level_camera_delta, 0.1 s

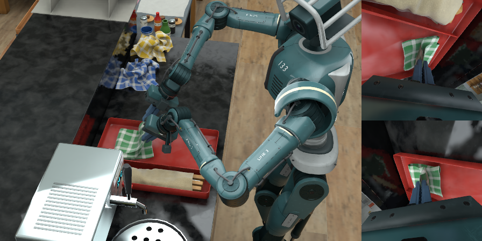R -106 1272 1415, -55 82 -16, 83 56 3, 3. L -104 1278 1322, -54 78 33, -83 -56 -2, 3. Base. Camera 1359, 1 67 74, 100 -1 0

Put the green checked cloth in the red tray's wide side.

R505512500500499500501 L505510500501499499501 B500500500
